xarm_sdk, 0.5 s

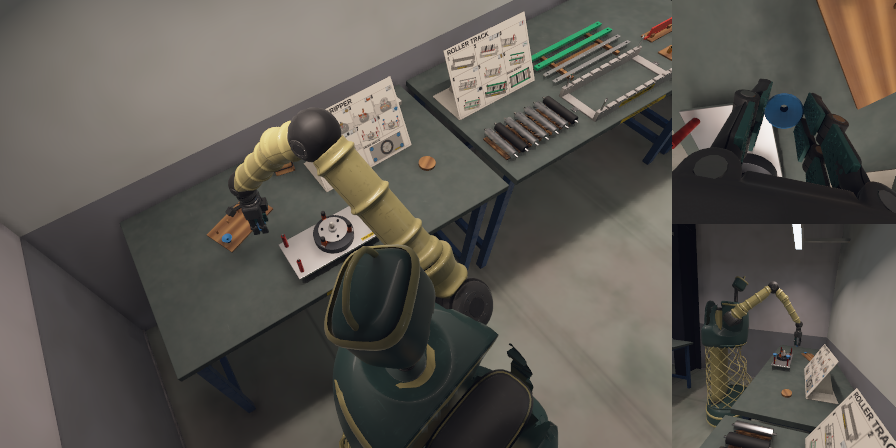R 785 -108 1009, 2 0 -100, 78 -62 1, 36. Base. Camera -115 219 2289, 45 -33 -83, -70 -71 -11
arm.set_servo_cartesian([785.4, -108.4, 1009.1, 179.2, -0.5, 51.6])
arm.set_gripper_position(277)
base.move(0.0, 0.0, 0.0)

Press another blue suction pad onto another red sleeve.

arm.set_servo_cartesian([746.8, -116.6, 1029.9, 179.5, 0.0, 48.6])
arm.set_gripper_position(203)
